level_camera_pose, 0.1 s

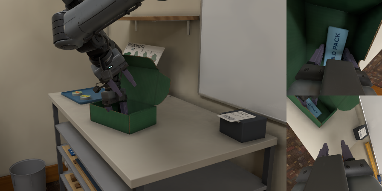R -59 214 925, 44 76 47, 82 -56 13, 44. L -106 404 1158, 15 98 -14, -68 0 -73, 66. Base. Camera 422, 0 25 97, 100 1 0
R485554481544576547582444513044 L474601539515598486432500427066 B500500500

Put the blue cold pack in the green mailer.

L473593540515598486432500427071
